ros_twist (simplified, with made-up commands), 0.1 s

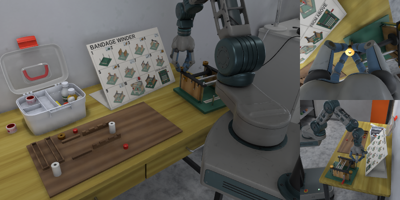R 473 -393 132, 0 0 -100, -98 22 0, 23, tips 0 -21 157, 21 0 156, 0 21 157, -21 0 157. Base. Camera 32 637 624, 44 -73 -52, -86 -52 0

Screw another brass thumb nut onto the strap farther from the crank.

twist: {linear: {x: -0.002, y: 0.002, z: 0.009}, angular: {x: 0.00, y: -0.01, z: 0.19}}
gripper: {position: 0.023}
thumb: {thumb_x: 0.000, thumb_y: -0.021, thumb_z: 0.010}
index: {index_x: 0.031, index_y: 0.000, index_z: 0.010}
middle: {middle_x: 0.000, middle_y: 0.031, middle_z: 0.011}
ring: {ring_x: -0.030, ring_y: 0.000, ring_z: 0.010}
cmd_vel: {linear: {x: 0.000, y: 0.000}, angular: {z: 0.00}}
